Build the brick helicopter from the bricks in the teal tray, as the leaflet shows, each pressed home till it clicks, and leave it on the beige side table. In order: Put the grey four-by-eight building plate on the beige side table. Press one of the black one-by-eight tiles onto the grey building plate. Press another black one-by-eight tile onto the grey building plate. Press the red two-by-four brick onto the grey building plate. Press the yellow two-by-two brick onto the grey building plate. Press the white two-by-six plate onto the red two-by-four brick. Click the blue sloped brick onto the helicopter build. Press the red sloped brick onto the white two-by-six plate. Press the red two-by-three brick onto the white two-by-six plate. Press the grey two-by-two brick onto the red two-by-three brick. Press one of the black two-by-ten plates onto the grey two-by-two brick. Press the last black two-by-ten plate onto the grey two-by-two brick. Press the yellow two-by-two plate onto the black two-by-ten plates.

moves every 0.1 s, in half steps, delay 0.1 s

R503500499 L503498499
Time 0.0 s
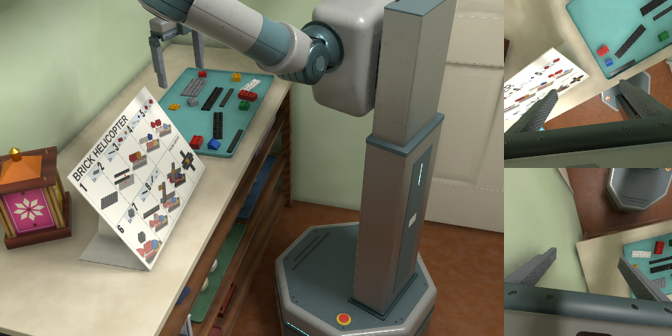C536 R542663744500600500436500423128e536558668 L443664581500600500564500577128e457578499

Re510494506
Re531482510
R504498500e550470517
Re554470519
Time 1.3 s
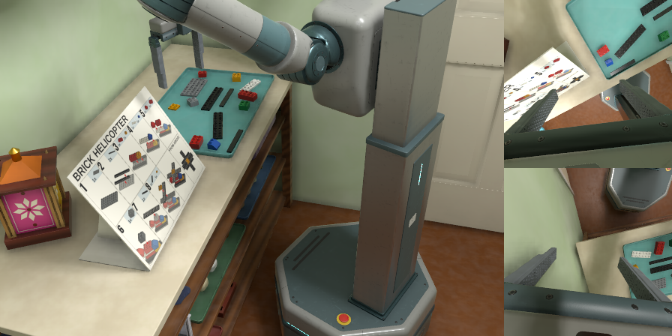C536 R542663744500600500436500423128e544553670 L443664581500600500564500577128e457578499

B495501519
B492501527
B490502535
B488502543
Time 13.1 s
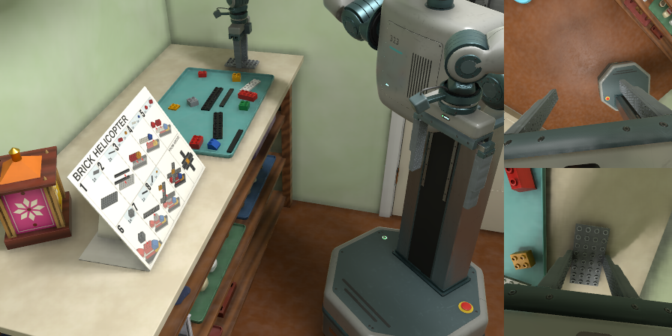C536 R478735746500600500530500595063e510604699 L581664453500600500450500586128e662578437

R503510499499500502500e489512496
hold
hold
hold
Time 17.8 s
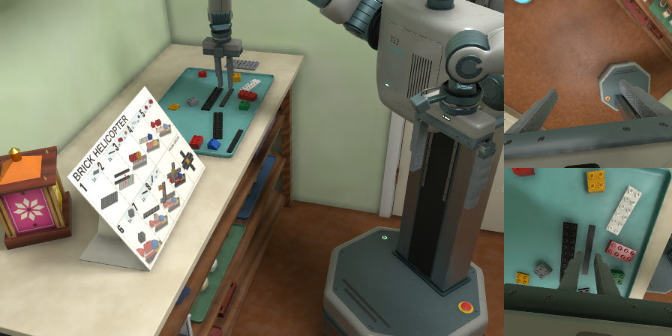C536 R465725679500600500596500473026e481588633 L581664453500600500450500586128e663578437

R502536501
R502550501
R502552501
R500538500
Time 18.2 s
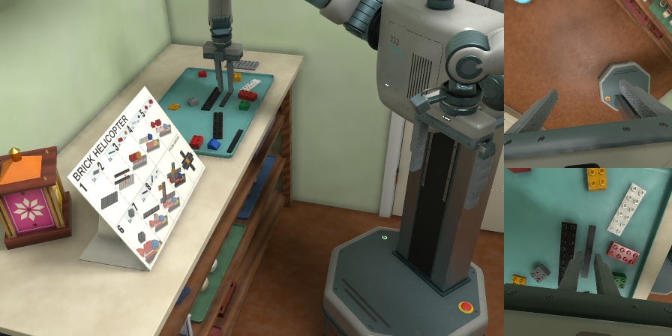C536 R465730679500600500596500473026e480591636 L581664453500600500450500586128e663578437

R502522501
hold
hold
hold
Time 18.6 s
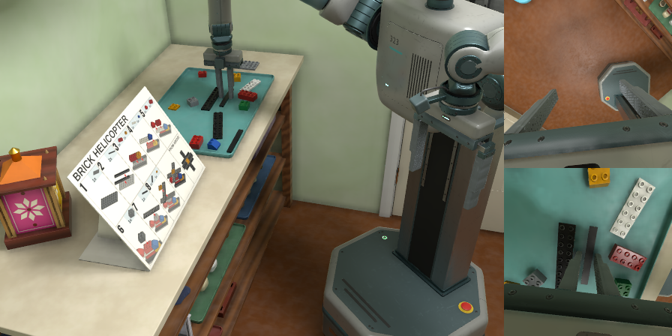C536 R464735679500600500596500473026e478595638 L581664453500600500450500586128e663578437

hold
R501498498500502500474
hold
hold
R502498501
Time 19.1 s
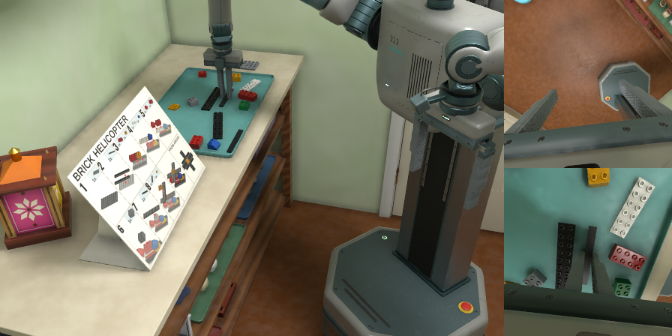C536 R464735679500600500596500473015e478595638 L581664453500600500450500586128e663578437

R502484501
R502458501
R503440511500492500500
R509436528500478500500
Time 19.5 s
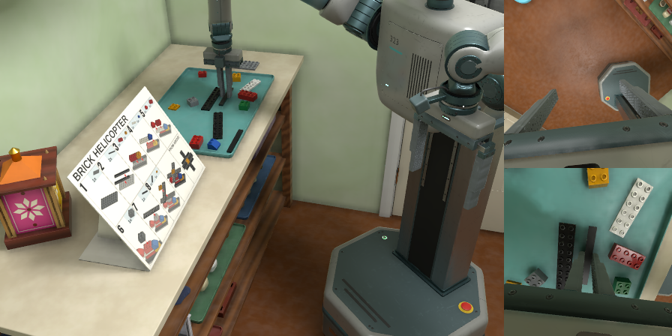C536 R464733679500600500596500472015e479593637 L581664453500600500450500586128e663578437

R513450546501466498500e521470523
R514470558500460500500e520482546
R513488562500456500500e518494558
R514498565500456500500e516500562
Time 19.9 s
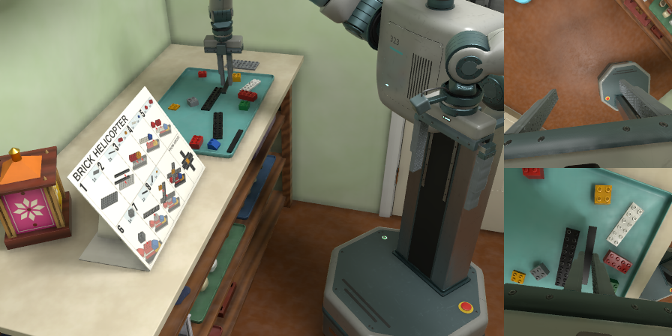C536 R466724685500600500599500488016e482587639 L581664453500600500450500586128e663578437

R512502564500454500500
R514502565500454500500
R515504563502454501500
R515504563502454501500
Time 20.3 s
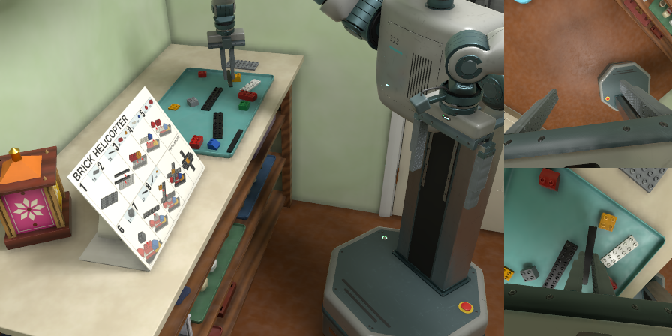C536 R468724696500600499599500515015e485588651 L581664453500600500450500586128e663578437

R515504563502456501500
R514502565500456500500
R515502563500454500500
R514502565500454500500
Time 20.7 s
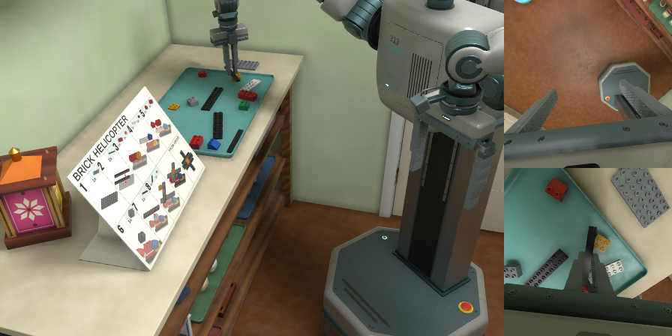C536 R470725707500600500591500541015e489589661 L581664453500600500450500586128e663578437

R513504562502454501500
R515504563502454501500
R513504562502454501500
R513502562500456500500
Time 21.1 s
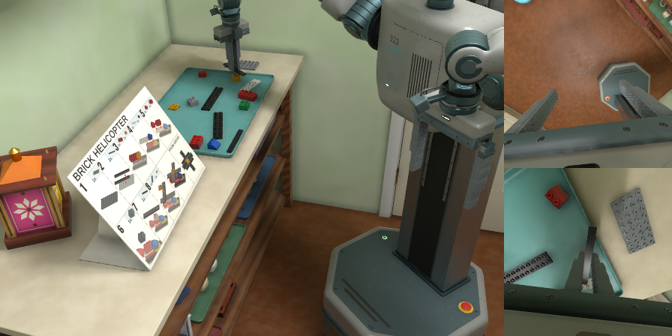C536 R472726718500600500577500564015e493591671 L581664453500600500450500586128e663578437

R515504563500456500500
R515504563500454500500
R515506563500454500500
R513508562502454501500
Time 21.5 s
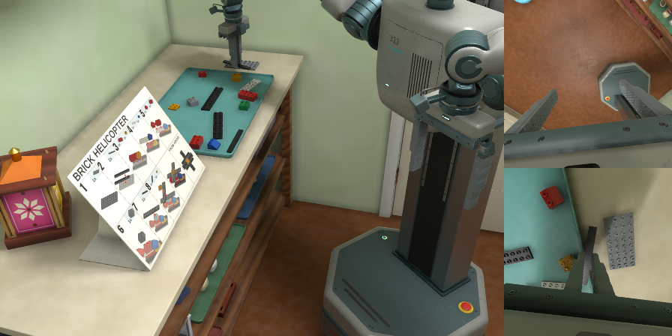C536 R474727728500600500557500582015e497594680 L581664453500600500450500586128e663578437

R514516556502460501500
R510526544502468501500
R509528530500478500500
hold
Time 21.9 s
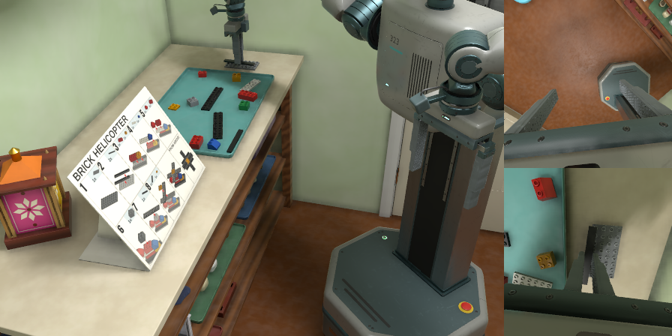C536 R475730738500600500536500593015e501599688 L581664453500600500450500586128e663578437

hold
hold
hold
hold
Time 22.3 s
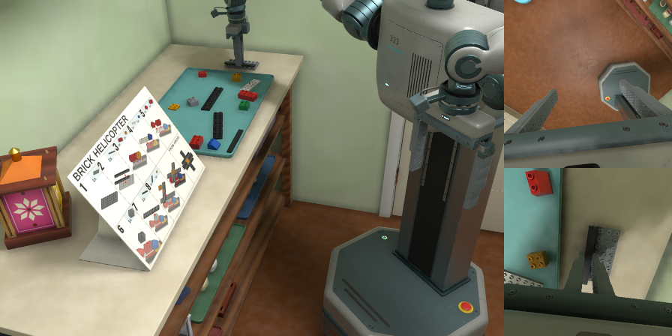C536 R476732740500600500531500595015e502601690 L581664453500600500450500586128e662578437

R501500503
R501502503
R503504504
R502504501
R503504499
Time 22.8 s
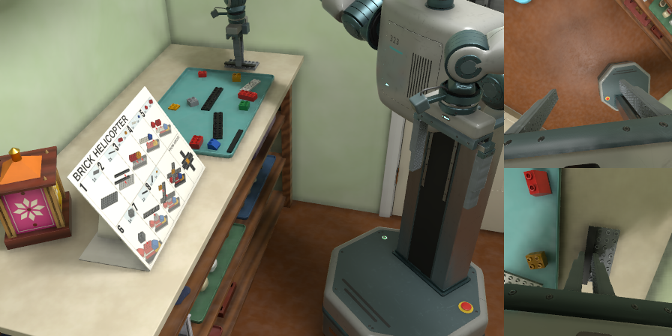C536 R476733741500600500531500595015e502602691 L581664453500600500450500586128e662578437

R503508499
R503520499
R503530499
R503532499
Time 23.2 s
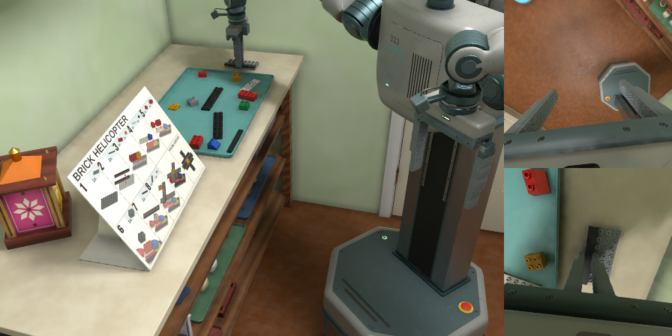C536 R476734741500600500531500595015e502603691 L581664453500600500450500586128e662577437

R503528499
R503514499
R503504499
R503500499
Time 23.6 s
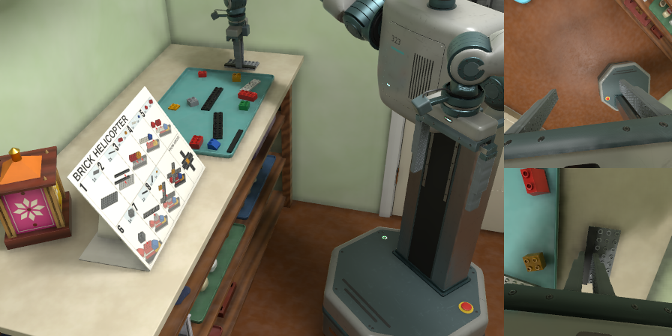C536 R476735741500600502531498595015e501604691 L581664452500600500450500586128e662577437

hold
hold
hold
R503500499497498501510
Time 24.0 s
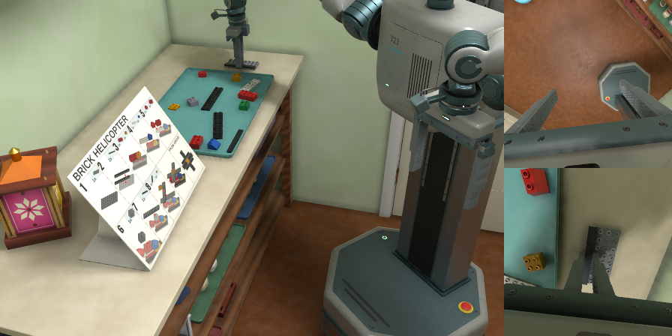C536 R476734741500600501531499595015e502603691 L581664453500600500450500586128e662578437

R503502499497498501506
hold
R503502499500500500500
R501498498
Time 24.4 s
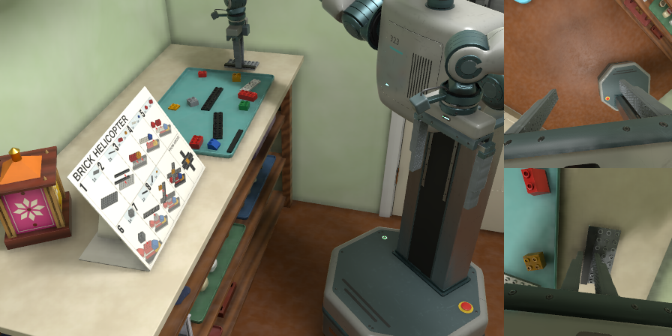C536 R476734741500600500530500595021e502603691 L581664453500600500450500586128e662578437

R501490498
R503480499
R503480499
hold
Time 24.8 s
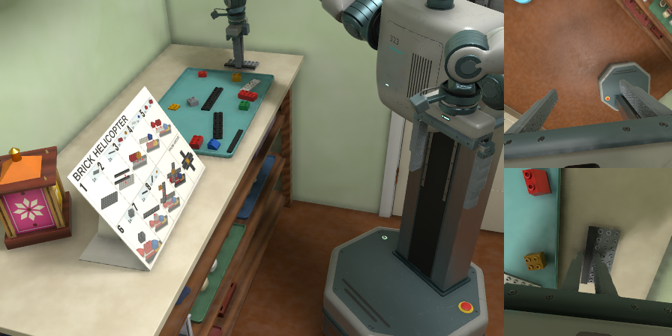C536 R476734741500600500530500595021e502602691 L581664453500600500450500586128e662578437

hold
hold
R502498501500500500479
hold
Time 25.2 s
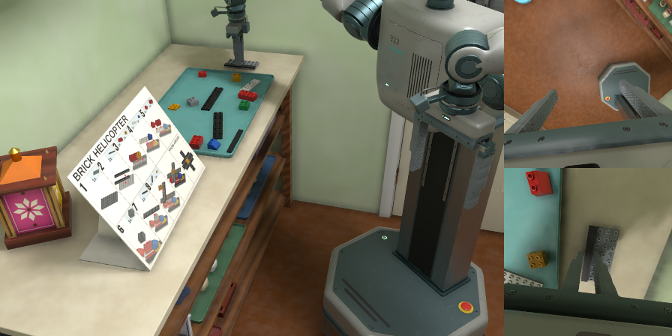C536 R476732740500600500530500595021e502601690 L581664453500600500450500586128e662578437

hold
hold
hold
R503504499
R503510499
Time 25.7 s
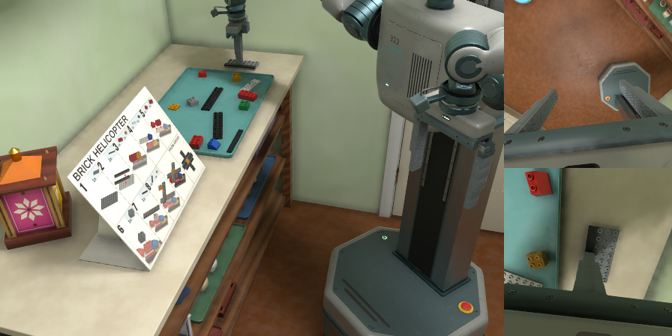C536 R476732741500600500530500595000e502601690 L581664453500600500450500586128e662578437

R503524499
R502530501
R503526499
R503524499
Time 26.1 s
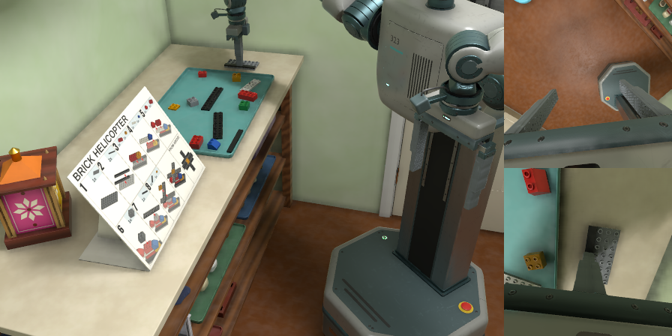C536 R476734741500600501530499595000e502603691 L581664453500600500450500586128e662577437

R503510499
R503498499
R503496499
hold
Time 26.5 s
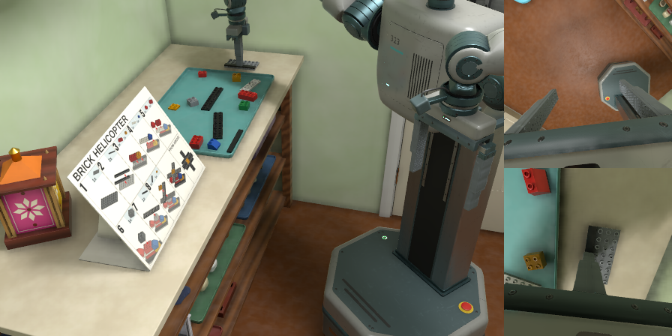C536 R476734741500600500530500595000e502603691 L581664453500600500450500586128e662578437

hold
hold
hold
hold
R501478482500506500500
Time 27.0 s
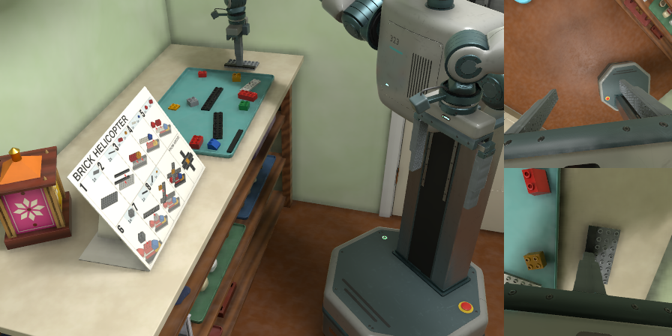C536 R476734741500600500530500595000e502603691 L581664453500600500450500586128e662578437

R500464459500514500500
R498460426500524500500
R500472397500534500500
R499484378500540500500
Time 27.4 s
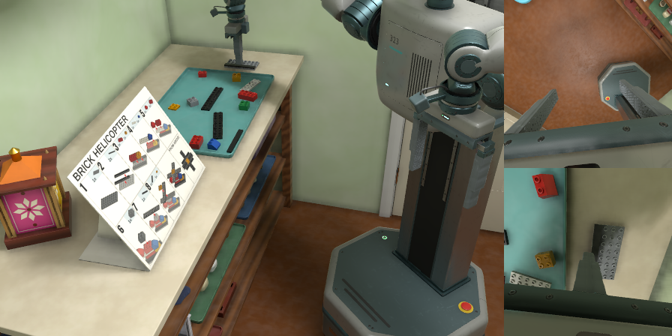C536 R475730735500600500537500593000e501597686 L581664453500600500450500586128e662578437

R499492371500544500524
R497494366500544500500
R498494364498546499500
R498494364498546499500
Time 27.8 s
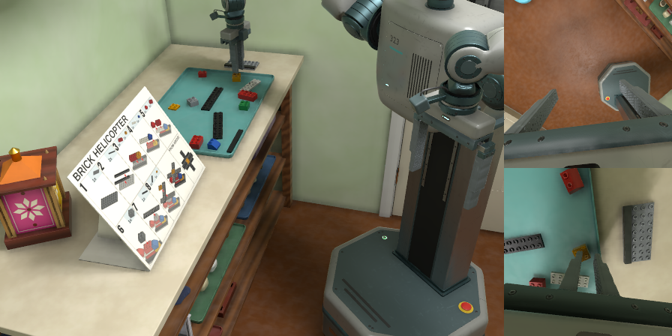C536 R475728717500600501555500583024e496589673 L581664453500600500450500586128e662577437

R498494364497546501500
R498494364499546502500
R498494364500546500500
R498494364498544499500
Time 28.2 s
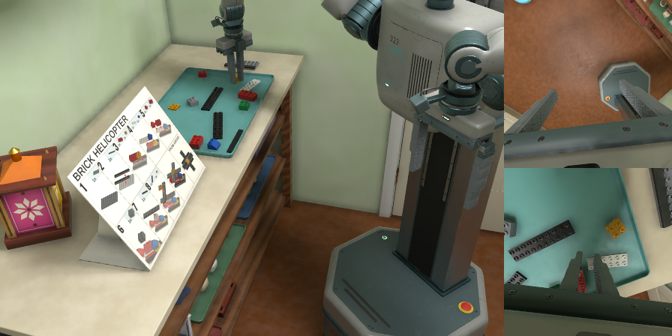C536 R474727691500600500578500563024e492583659 L581664453500600500450500586128e662577437

R498494364498544499500
R498494364498544499500
R498494364500546500500
R498494364499546502500
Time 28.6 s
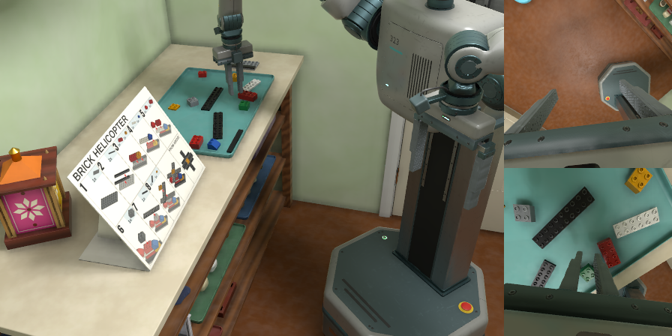C536 R474726668500600501592500540024e489579642 L581664453500600500450500586128e663577437

R498496364499546502500
R497494366497546501500
R497496366498544499500
R498494364498544499500e507510332
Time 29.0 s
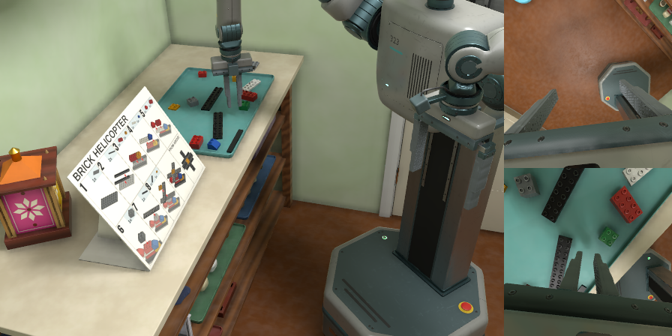C536 R473726647500600501599500517024e488577624 L581664453500600500450500586128e663577437

R497496366498544499500e517522306
R498498375497542501500e526536302
R499502387497538501500e532540319
R499512412499530502500e529546358
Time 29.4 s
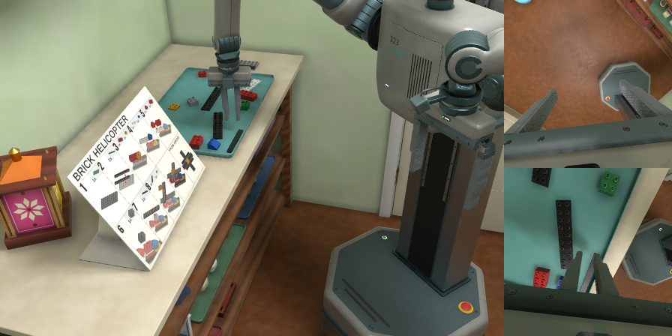C536 R472725622500600501599500487024e490580594 L581664453500600500450500586128e663578437

R498520437497522501500e519546396
R499520465e508536440
Re502520471
hold
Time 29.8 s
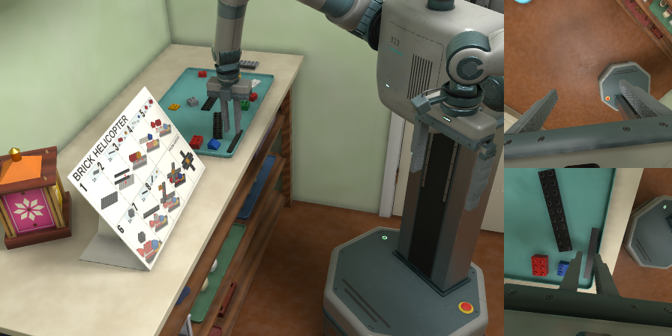C536 R472728609500600500596500473024e494587573 L581664452500600500450500586128e663578437

R502500501500500500500
hold
hold
hold
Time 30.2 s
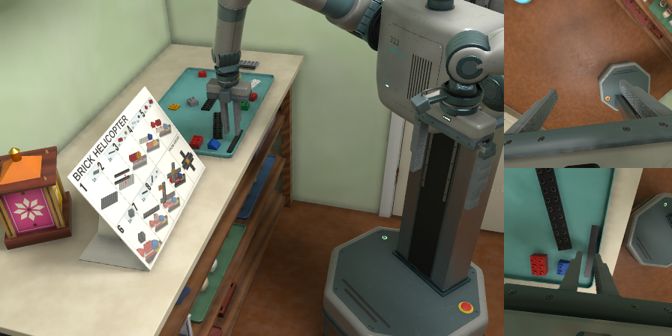C536 R472728608500600500596500472024e495588572 L581664453500600500450500586128e663578437

hold
R500500504
R499500506
R501500507
hold
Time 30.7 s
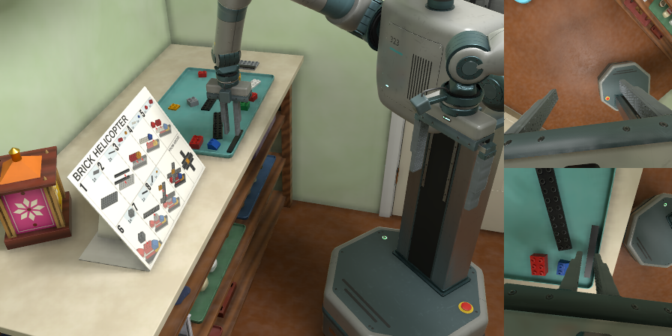C536 R472728608500600500596500472024e495588572 L581664453500600500450500586128e663578437

hold
R501500503 L501498503
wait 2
R507510499500500500476
R511520497e493522484
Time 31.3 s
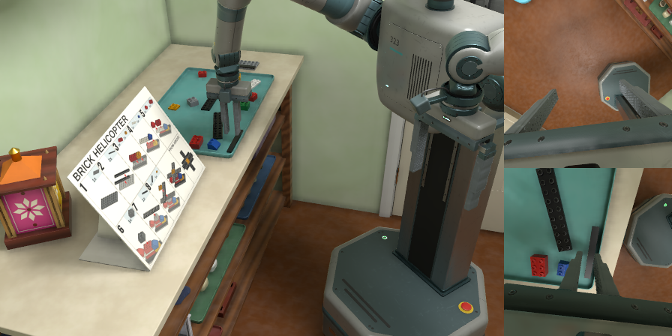C536 R472728609500600500596500472024e494588572 L581664453500600500450500586128e663578437

R513528498e488534480
R507530499e489538478
R503526502e491536479
R499518502e497532477
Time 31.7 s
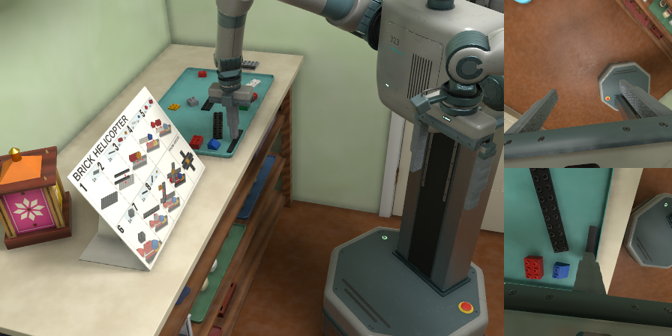C536 R474732608500600500596500472000e493592570 L581664453500600500450500586128e663578437

R494508503e499528477
R488504505e500526475
R484502507e500524479
R483502509e500524479
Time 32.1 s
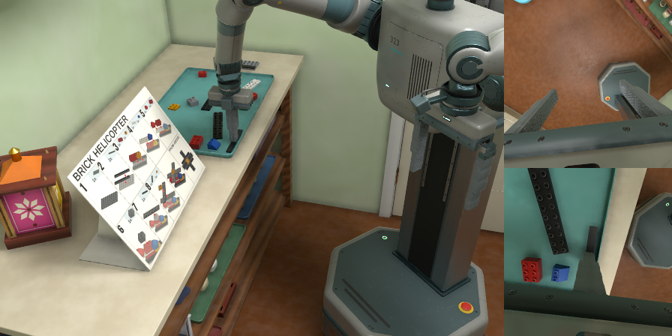C536 R473735608500600500596500472000e493596566 L581664453500600500450500586128e663578437

R487498507e503522479
R493494505e506516476
R498482503e512502482
R501472503500500500526
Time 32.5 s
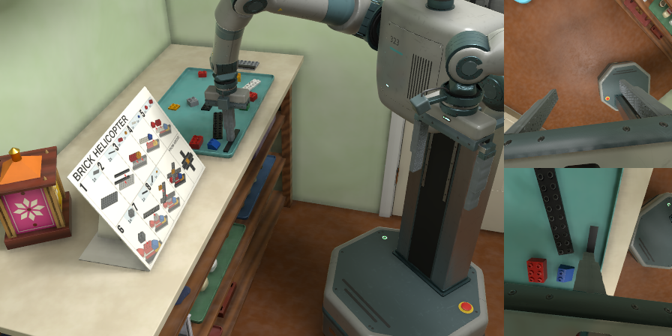C536 R471735609500600500596500472000e493600563 L581664453500600500450500586128e663578437

R501466503
R501470503
R501480503
hold
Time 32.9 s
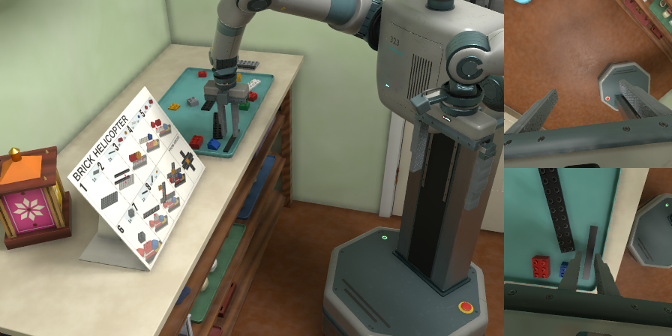C536 R470730609500600500596500472026e496597562 L581664453500600500450500586128e663578437

hold
hold
R503510502
R504524500
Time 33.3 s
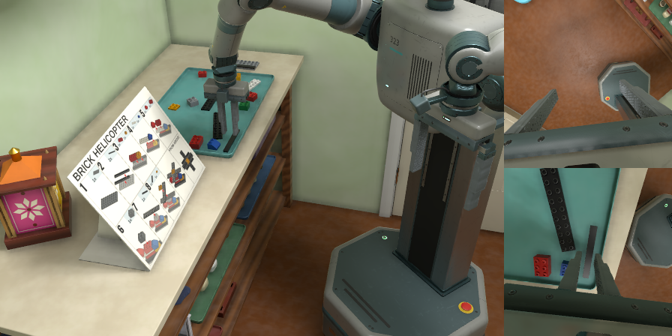C536 R470729609500600500596500472026e496596561 L581664453500600500450500586128e663578437

R504534500
R502534501e486540488
R501526503e493540480
R501516503e499536477
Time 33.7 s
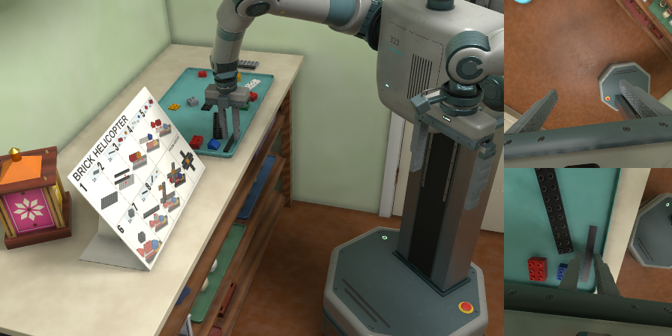C536 R471734609500600500596500472026e494600561 L581664453500600500450500586128e663578437

Re503524483
hold
hold
hold
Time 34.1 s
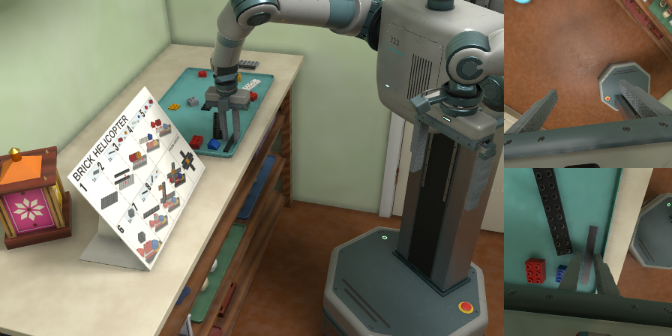C536 R471735609500600500596500472026e494605558 L581664453500600500450500586128e663578437

R501500503500500500474
hold
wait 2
R501494503
R503470504
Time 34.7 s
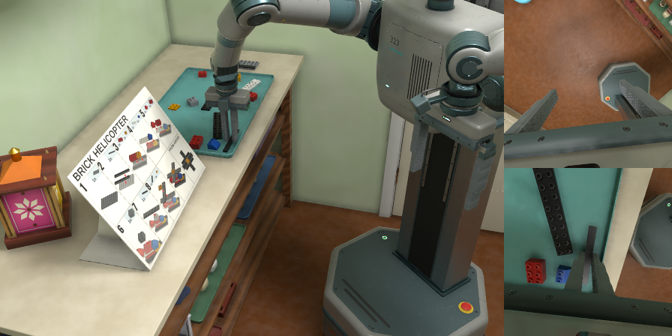C536 R471735609500600500596500472015e494605558 L581664453500600500450500586128e663578437

R501442510500498500500
R504432534500490500500
R507440566500480500500
R509462603498470499500e461468579
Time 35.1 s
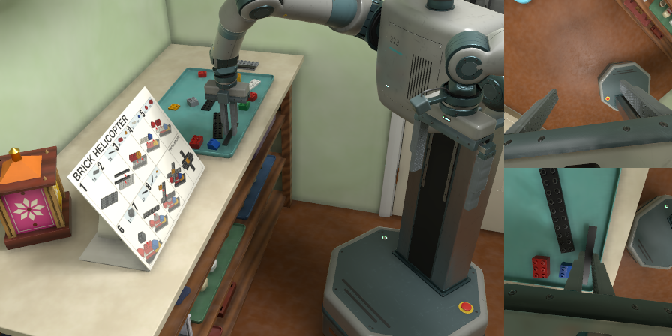C536 R471728610500600500597500474015e497599558 L581664453500600500450500586128e663578437

R509484628500462500500e442480605
R510498643500458500500
R513504645500456500500
R513504645500456500500
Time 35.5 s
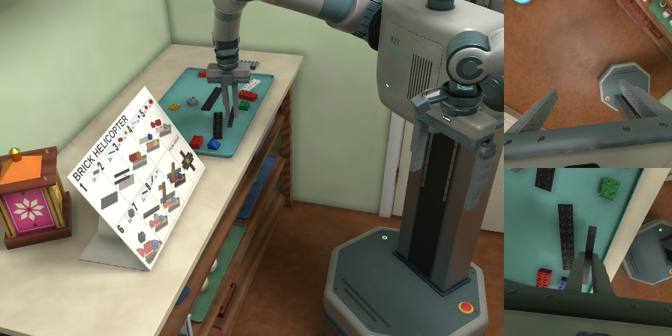C536 R472724629500600500600500494015e489595574 L581664453500600500450500586128e663578437

R513504645502456501500e450508628
R512504646502456501500e457508630
R512504646502456501500e466510630
R512504646502456501500e474514630
